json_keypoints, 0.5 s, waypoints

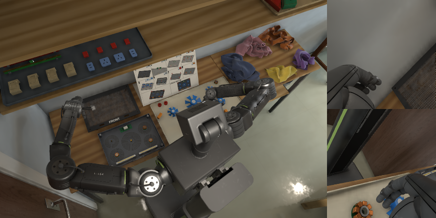R 277 -303 48, 1 0 -100, -37 93 0, 44, tips 13 11 104, 20 68 105, 6 68 105, -9 34 55, -18 33 50. L 599 277 284, 0 0 -100, -97 26 0, 81, tips 13 10 103, 18 -89 104, 3 -90 105, -11 -90 102, -24 -88 86. Base. Camera -79 292 1362, 37 -30 -88, -57 -82 4
{"right": {"points": [275.9, -302.9, 167.6, 288.4, -332.8, 47.7, 264.7, -273.1, 47.5], "thumb": [12.6, 11.1, 104.0], "index": [19.9, 68.0, 105.0], "middle": [5.6, 67.9, 104.8], "ring": [-8.6, 33.7, 55.5], "little": [-18.2, 33.3, 49.6]}, "left": {"points": [598.9, 277.6, 403.6, 550.8, 290.3, 283.4, 647.9, 264.3, 283.8], "thumb": [12.7, 10.4, 103.3], "index": [17.7, -89.1, 104.2], "middle": [3.3, -89.5, 105.2], "ring": [-10.5, -90.1, 102.1], "little": [-23.7, -87.9, 85.7]}, "base": [0.0, 0.0, 0.000]}

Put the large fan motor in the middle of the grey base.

{"right": {"points": [260.5, -298.3, 137.3, 273.1, -327.5, 17.2, 247.6, -267.6, 17.5], "thumb": [12.7, 10.6, 104.0], "index": [19.8, 68.3, 105.0], "middle": [5.5, 68.2, 104.8], "ring": [-8.6, 34.0, 54.8], "little": [-18.1, 33.3, 49.4]}, "left": {"points": [598.8, 277.6, 403.7, 550.6, 290.4, 283.5, 647.8, 264.4, 283.9]}}
